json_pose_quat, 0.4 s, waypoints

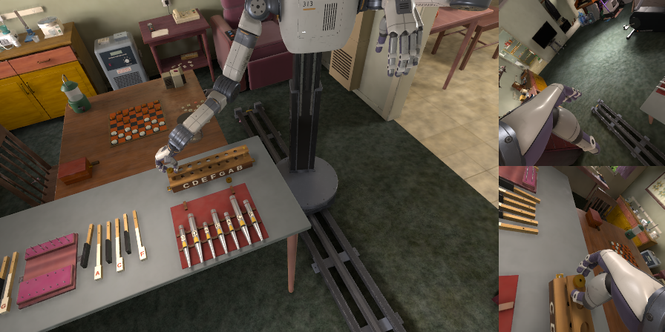R 438 -646 914, 0 0 -100, -27 -96 0, 36, tips 15 22 124, 24 73 125, 6 73 125, -10 40 60, -22 40 55. L 572 88 1416, 0 0 -100, -100 0 0, 96, tips 15 12 123, 21 -106 124, 4 -106 125, -13 -107 122, -28 -104 102. Base. Camera 1266 -223 1816, -67 -7 -74, 1 100 -10
{"right": {"position": [0.438, -0.646, 0.914], "rotation": [0.002, 0.991, -0.135, 0.001], "gripper": 0.036, "thumb": [0.015, 0.022, 0.124], "index": [0.024, 0.073, 0.125], "middle": [0.006, 0.073, 0.125], "ring": [-0.010, 0.040, 0.060], "little": [-0.022, 0.040, 0.055]}, "left": {"position": [0.572, 0.088, 1.416], "rotation": [0.001, 0.707, -0.707, 0.000], "gripper": 0.096, "thumb": [0.015, 0.012, 0.123], "index": [0.021, -0.106, 0.124], "middle": [0.004, -0.106, 0.125], "ring": [-0.013, -0.107, 0.122], "little": [-0.028, -0.104, 0.102]}, "base": [0.000, 0.000, 0.000]}

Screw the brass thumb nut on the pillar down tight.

{"right": {"position": [0.437, -0.647, 0.914], "rotation": [0.002, 0.945, 0.326, -0.002], "thumb": [0.015, 0.020, 0.124], "middle": [0.006, 0.072, 0.125], "ring": [-0.010, 0.040, 0.065], "little": [-0.021, 0.040, 0.058]}}
